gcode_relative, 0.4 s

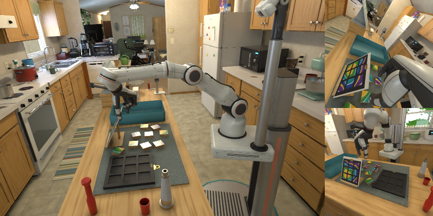R 690 162 228, 2 -3 -100, -14 -99 3, 43, tips 22 22 176, 22 110 178, 9 62 106, -14 57 94, -30 56 85. Base. Camera 264 1161 694, 18 -91 -38, -98 -18 -5

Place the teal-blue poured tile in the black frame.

G91 G1 X-4.7 Y-4.9 Z-5.0 A0.0 B0.6 C0.5 S42.3
